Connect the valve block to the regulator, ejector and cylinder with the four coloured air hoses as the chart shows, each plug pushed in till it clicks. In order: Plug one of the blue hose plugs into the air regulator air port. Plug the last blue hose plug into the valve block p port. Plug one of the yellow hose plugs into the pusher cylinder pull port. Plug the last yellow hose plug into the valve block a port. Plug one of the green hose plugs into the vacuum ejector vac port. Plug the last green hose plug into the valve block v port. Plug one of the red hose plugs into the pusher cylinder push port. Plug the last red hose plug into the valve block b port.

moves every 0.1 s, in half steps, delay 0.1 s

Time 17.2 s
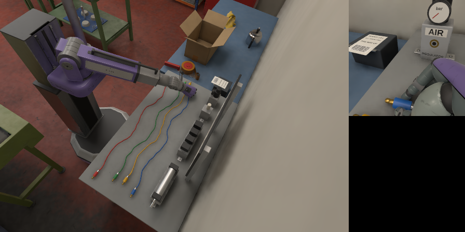C559 R562774472525578557589504455000t515535622i516561622m506534582r492530574l483531565e500728453

R504458491512530502500t503521491m500499496r500499496l501499496
R505472493513534504500m500499496r500499496l501500497
R506480491513536504500m500499496r500499496
R504482491511536504500m500499496r500499496l500501498
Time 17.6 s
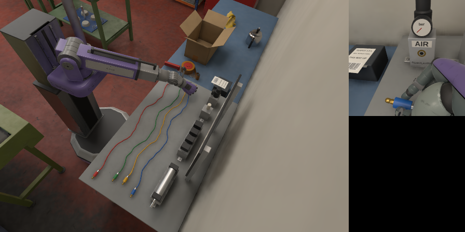C559 R564766470534575557579510439000t515536622i516561622m507532577r492529570l484530560e498722456

R504482491511536504500
R506482491511536504500m500500497r500500496l500501498
R506484491513536504500
R506486491514536502500
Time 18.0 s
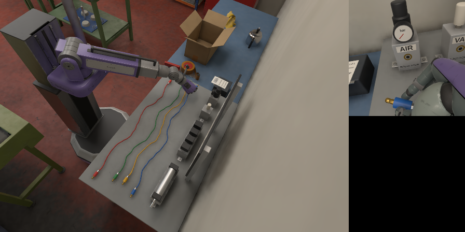C559 R565762468546571553561518423000t515536622i516561622m507531573r492528566l483531558e498718461

R506490491514536502500m500501498r500501498
R506494491511536504500
R506498491511536504500
R508500491513536504500
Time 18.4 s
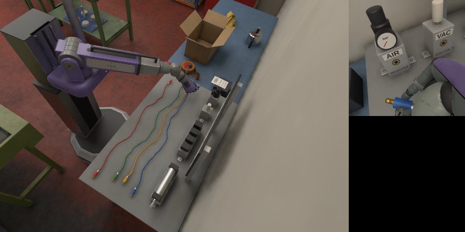C559 R568760466558568545536528411000t515536622i516561622m507533571r492529565l483531556e501716466

R508502491513536504500
R508502491513536504500
R506502491511536504500
R506500491511534504500
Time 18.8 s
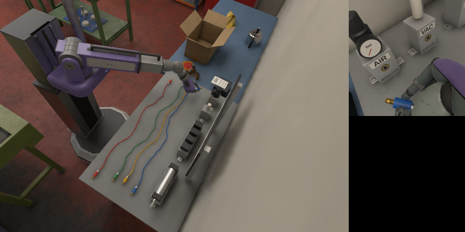C559 R569761464565566537515536408000t515536622i516561622m507533570r492529564l483531556e505715469

R508500491513534504500
R510500492513536504500
R508502491513536504500
R510504490511536504500
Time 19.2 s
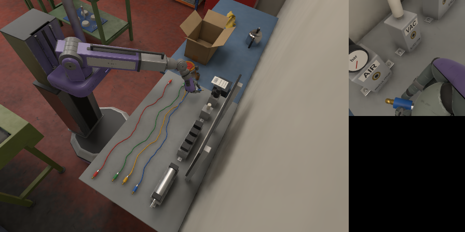C559 R572762462572565524488546412000t514536622i516561622m507533570r492529564l483531556e513714473

R514504488511534504500
R519506487511532504500
R521508487511528504500
R519508487508522503500
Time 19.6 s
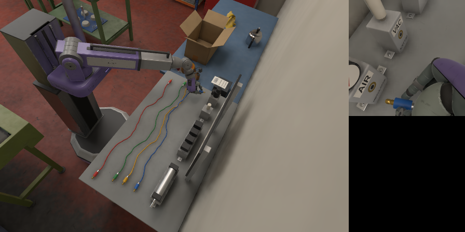C559 R575763460574566513469551420000t514536622i516561622m507533570r492529564l483531556e519714474

R516506489506514503500t505520491r500500498
R510504492504508501500
R503500496502504500500
hold
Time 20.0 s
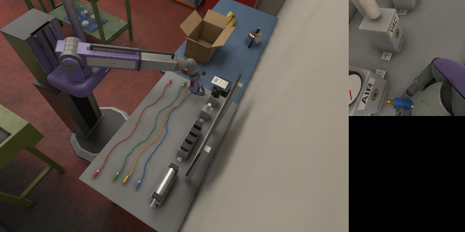C559 R578765458574566508459554427000t515536621i516561622m507533570r492529564l483531556e525714473

R498496500
hold
hold
hold
hold
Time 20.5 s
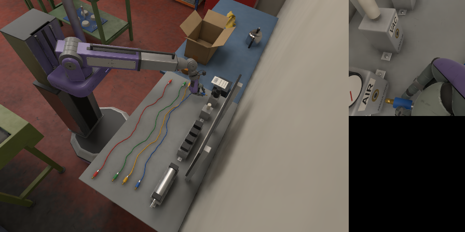C559 R578765458574567508459554427000t515536621i516562622m507533570r492529564l483531556e526714473

hold
hold
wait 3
R500498498500502500500
R503496496
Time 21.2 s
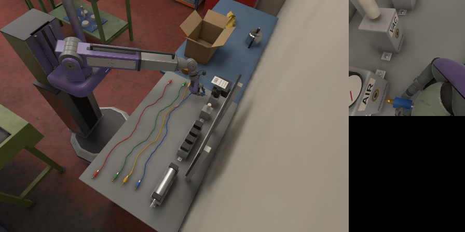C559 R578765458574567508459554427000t515536621i516562622m507533570r492529564l483531556e526714473

R510494492502506502500
R512494488502508502500
R514496488502508502500
R512496492
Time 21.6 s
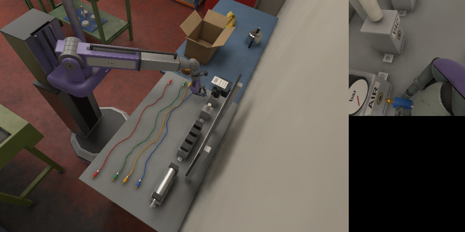C559 R581764456574568505455554429000t515536621i516562622m507533570r492529564l483531556e529713473

R509496494
R509498494
R507498493
R507498493
